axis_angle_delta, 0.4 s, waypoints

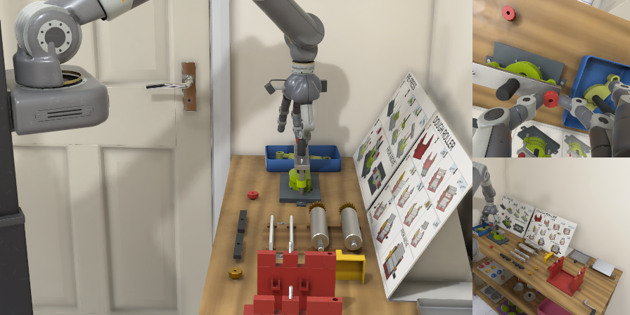R 731 112 927, 0 0 -100, 23 97 0, 22, tips 0 -24 175, 30 101 174, 0 21 177, -30 103 173. Base. Camera -260 -1647 1551, 39 86 -32, 91 -41 0

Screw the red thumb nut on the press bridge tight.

position: -0.1 0.0 0.1; rotation: -0.01 0.00 -1.00 51.1; gripper: 0.7; thumb: 0.0 1.1 -0.4; index: 0.0 -0.6 0.2; middle: 0.0 -1.5 -0.5; ring: 0.0 0.5 -0.4
base: 0.0 0.0 0.0
